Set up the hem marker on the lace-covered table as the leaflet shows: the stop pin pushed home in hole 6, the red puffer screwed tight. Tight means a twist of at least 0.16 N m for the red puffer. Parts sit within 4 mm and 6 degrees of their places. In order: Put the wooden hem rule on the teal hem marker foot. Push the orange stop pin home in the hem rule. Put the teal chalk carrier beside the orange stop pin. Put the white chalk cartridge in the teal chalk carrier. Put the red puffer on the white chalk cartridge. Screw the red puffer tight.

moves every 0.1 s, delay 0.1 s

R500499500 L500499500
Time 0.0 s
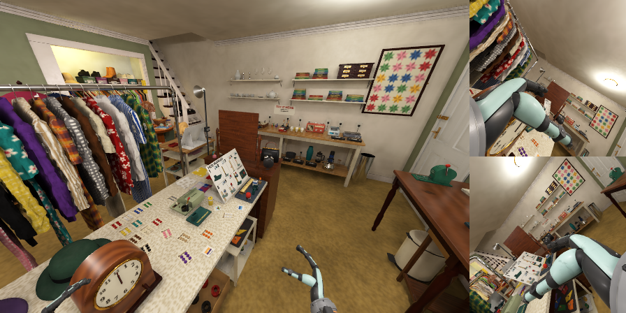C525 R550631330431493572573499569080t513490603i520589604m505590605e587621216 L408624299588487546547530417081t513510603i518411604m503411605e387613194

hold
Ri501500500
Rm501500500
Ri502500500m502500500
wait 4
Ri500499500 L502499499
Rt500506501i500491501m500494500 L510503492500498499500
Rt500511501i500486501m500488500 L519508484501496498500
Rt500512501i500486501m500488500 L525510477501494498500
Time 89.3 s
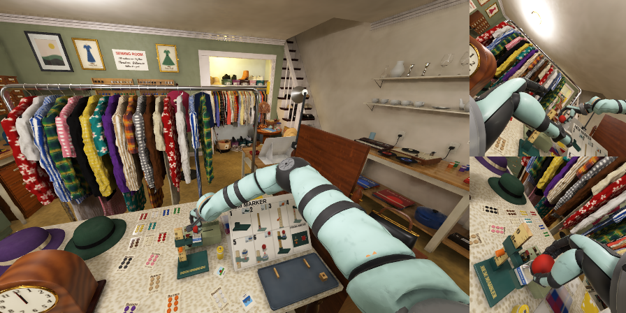C525 R463636367495600500451497587030t512517604i520560606m505560605e537552331 L422630283578483560562530427081t513510603i518411604m503411605e404621173

R501499499499545500500
R500499499499546500500
R500498499498546500500e461503487
R501498499498546500500
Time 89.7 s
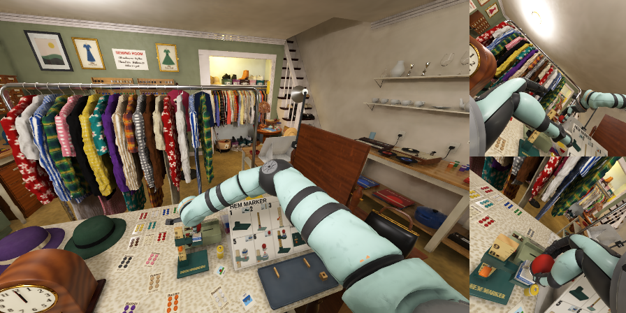C525 R463636367495600500517501598030t513517604i520560605m505560605e524553328 L422630283578483560562529427081t513510603i518411604m503411605e404621173

R501498499498547500500
R501500499498547500500
R501499499498546500500
R501499499498540500500
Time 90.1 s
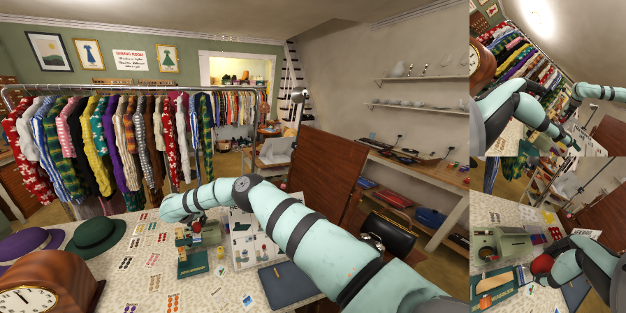C525 R463636368494600501571503570030t512517604i520560605m505560605e512558322 L422630284578483560562530427081t513510603i518411604m503411605e404621174

R501499498499523500500
hold
hold
hold
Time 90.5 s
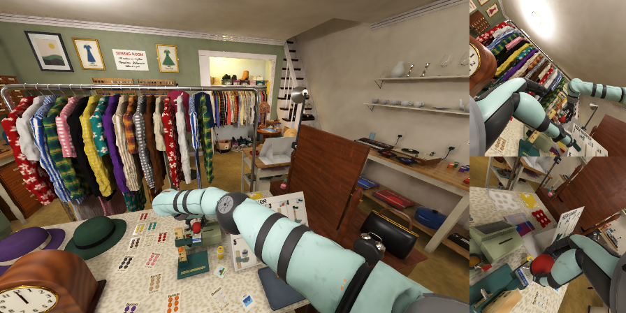C525 R463636367495600501588504547030t513517604i520560605m505560605e503567316 L423630284578483560562529427081t513510603i518411604m503411605e405621174

Rt502518496i499491498m500492497
Rt500504500i500498500m500498500
Rt500499500i500501500m500501500
Rt500499500i500501500m500501500
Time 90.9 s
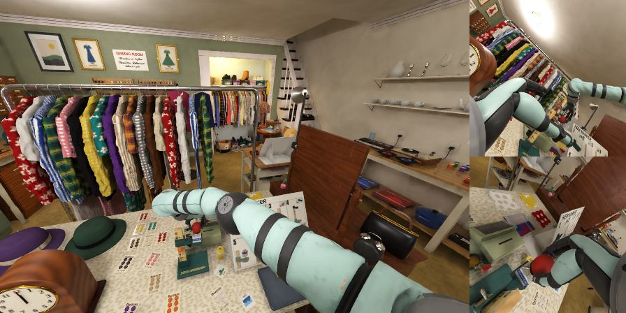C525 R463636367495600501588504547032t512515605i520561606m505560605e503567315 L422630284578483560562529427081t513510603i518411604m503411605e404621174

Rt500499500i500502500m500502500
Rt500498500i500502500m500502500
Rt500494500i500507500m500507500
hold
Rt500497500
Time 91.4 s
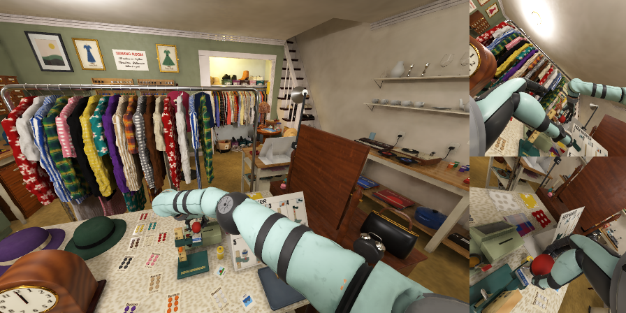C525 R463636367495600501588504547042t512511605i520566606m505566606e503567315 L422630284578483560562530427081t513510603i518411604m503411605e404621174

hold
R502498500500495500500
R502498500501478499500
R502498499502462500500
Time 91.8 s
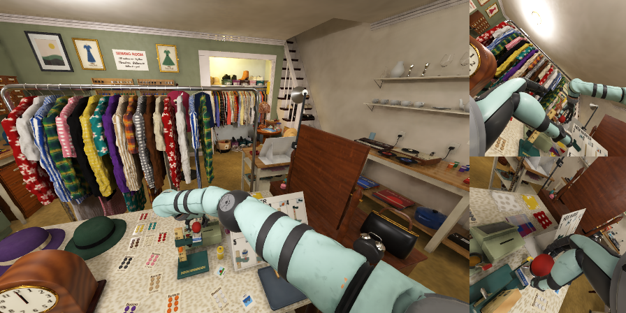C525 R463636367495600501584504554047t512509605i520569606m505569606e504566316 L423630284578483560562529427081t513510603i518411604m503411605e404621174

R503499498502456500500
R502499498502455500500e532479517
R501498499502455500500
R501498499502455500500
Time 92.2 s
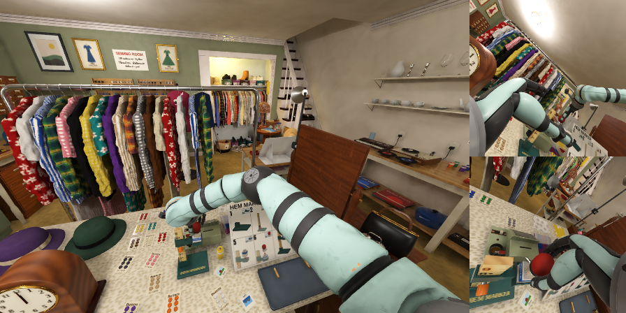C525 R463636367496600501533500594047t512509605i520569606m505569606e517555325 L422630284579483560562530427081t513510603i518411604m503411605e404621174

R502499500501456500500
R502499500501456500500e535498510
R502499500502455501500
R502498500502461501500
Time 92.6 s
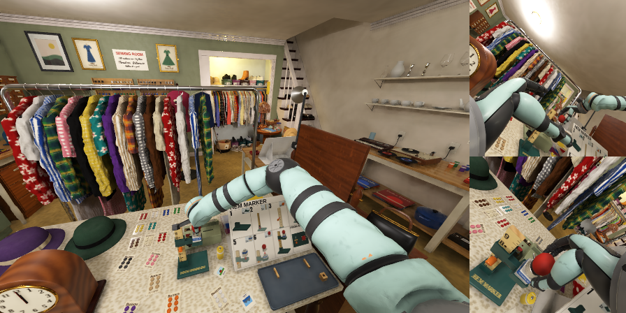C525 R463636367496600501466498594047t512509605i520569606m505569606e532552330 L422630283578483560562529427081t513510603i518411604m503411605e404621174

R502498501501478501500
hold
hold
hold
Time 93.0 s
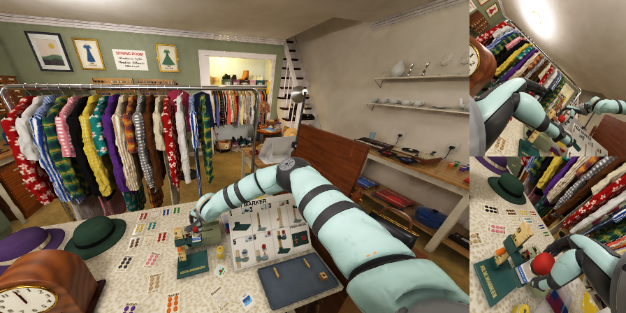C525 R463636367495600501442496581047t512509605i520569606m505569606e539552331 L422630283578483560562529427081t513510603i518411604m503411605e404621173

hold
Rt500505500i500496500m500496500
Rt501506500i500495500m500495500
Rm500495500
Rt500505500i500494500m500494500
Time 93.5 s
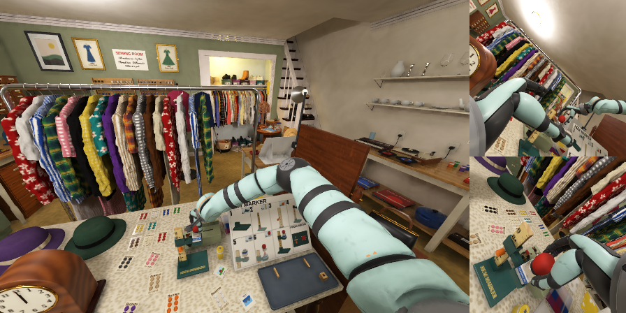C525 R463636367495600501442496581041t512513605i520566606m505566606e539552331 L422630283578483560562530427081t513510603i518411604m503411605e404621173

Rt500504500i500494500m500494500
R501498499t500504500i500493500m500494500
Rt500507499i499496499m500497499
Rt501517496i499492498m500494497
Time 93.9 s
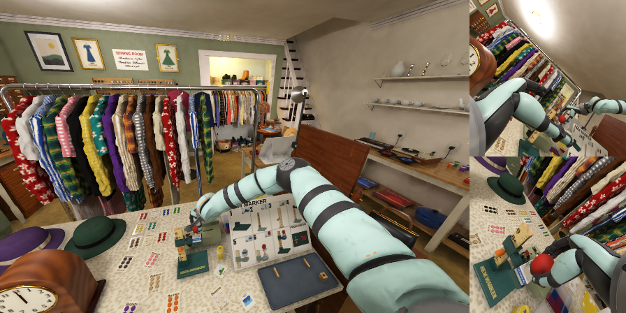C525 R463636367495600501442496581033t513515605i521561606m505561606e539552331 L422630283578483560562529427081t513510603i518411604m503411605e404621173

Rt502527492i498489497m500490496
Rt503527492i498487497m500489496
R501498499500505500500t503527491i498485496m500487495
R501499499499523500500e487498497
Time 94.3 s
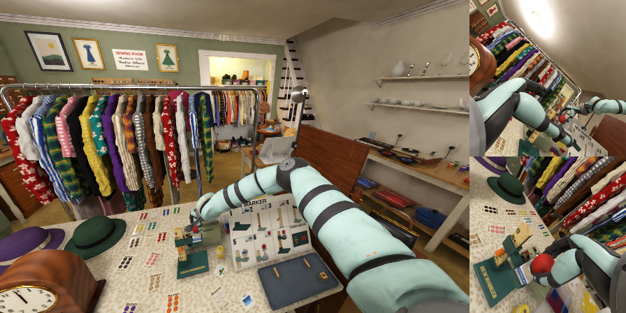C525 R463636367495600501442496581030t513518605i520561606m505561605e539552331 L422630283578483560562529427081t513510603i518411604m503411605e404621173

R501499499498539500500
R500498499498545500500
R500499499498546500500e464504490
R500499499498546500500
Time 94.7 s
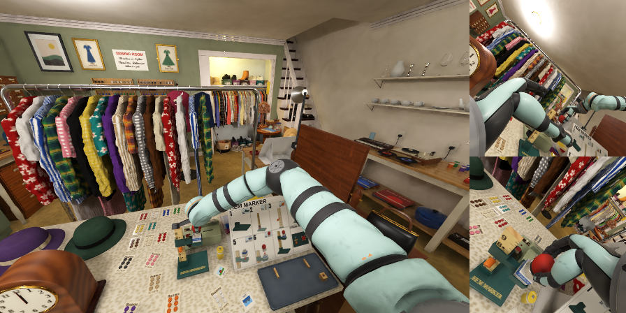C525 R463636367495600500487499599030t512518604i521561606m506561605e530553330 L422630284578483560562530427081t513510603i518411604m503411605e404621174

R500498499498546500500
R501498499498546500500
R501499499498546499500
R501499499498543499500
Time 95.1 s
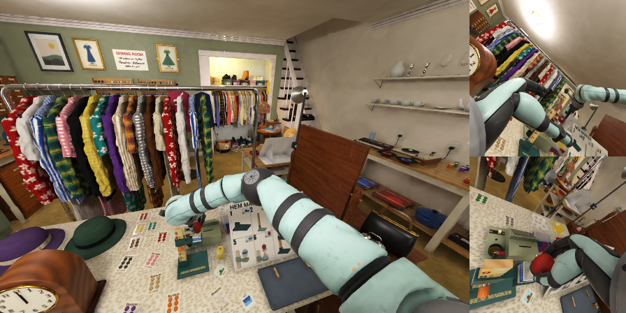C525 R463636367494600500554503584030t512518604i520561606m506560605e515557324 L422630284578483560562529427081t513510603i518411604m503411605e404621174

R501498499499539500500
R501498498500525500500
hold
R502499499500501500500
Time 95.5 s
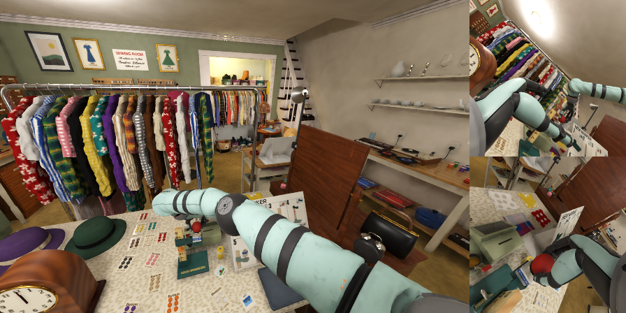C525 R463636367495600501590504544030t512518604i520561606m506560605e502568314 L423630283578483560562529427081t513510603i518411604m503411605e405621174

hold
hold
Rt504522494i498488497m499490497
Rt501508498i499495499m500496499
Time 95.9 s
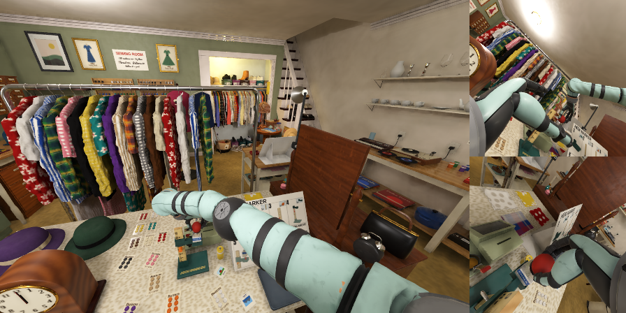C525 R463636367495600501590504543030t512518604i520561606m506560605e501569314 L422630284578483560562530427081t513510603i518411604m503411605e404621174

Rt500499500i500501500m500501500
Rt500499500
Rt500499500i500502500m500502500
Rt500499500i500502500m500502500
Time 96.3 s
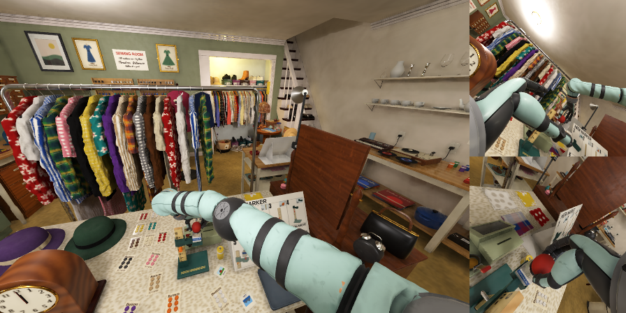C525 R463636367495600501590504544035t512515605i521563606m505562605e501569314 L422630284578483560562530427081t513510603i518411604m503411605e404621174

Rt500495500i500505500m500505500
Rt500493500i500506500m500507500
Rt500495500m500505500
Rt501498500m500502500
R502498499500498500500
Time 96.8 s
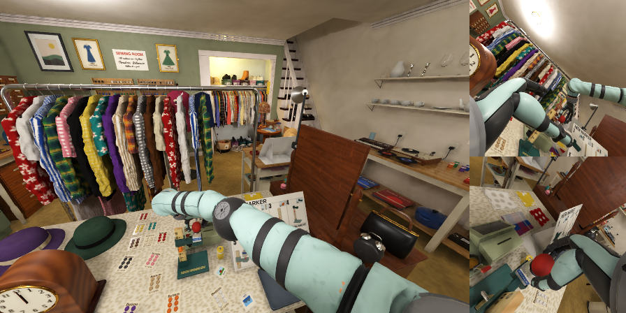C525 R463636367495600501590504544047t512509605i521569606m505569605e501569314 L422630284578483560562529427081t513510603i518411604m503411605e404621174

R502498499501485500500
R502499499502469500500t500501500i499500500e527468524
R503498499502460500500
R503498499501458500500
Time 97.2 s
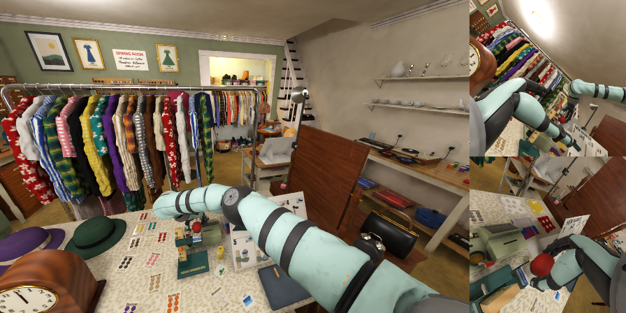C525 R463636367495600501577503564047t513509605i520569606m505569605e508562319 L423630284578483560562529427081t513510603i518411604m503411605e405621174

R502498499501457500500
R502499499502456500500
R501498499502456500500e534491513
R501498499501457500500
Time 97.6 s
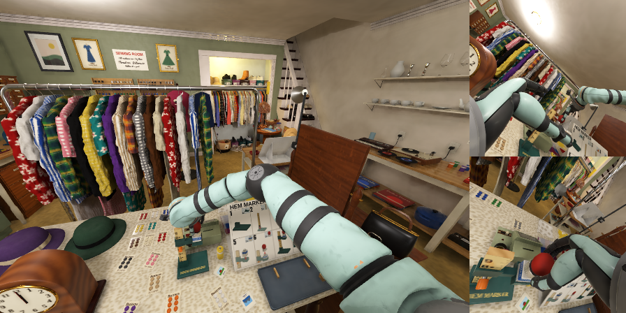C525 R463636367496600501522500598046t513510605i520569606m505569605e522553327 L422630283578483560562530427081t513510603i518411604m503411605e404621174

R502499499501469501500
R502499500501487501500
hold
hold
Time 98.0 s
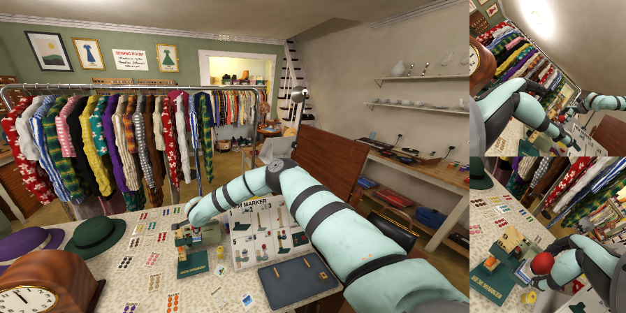C525 R463636367495600501477498597046t513510605i520569606m505569605e532552330 L422630283579483560562530427081t513510603i518411604m503411605e404621173

hold
hold
Rt500504500i500497500m500496500
Rt500505500i500496500m500495500
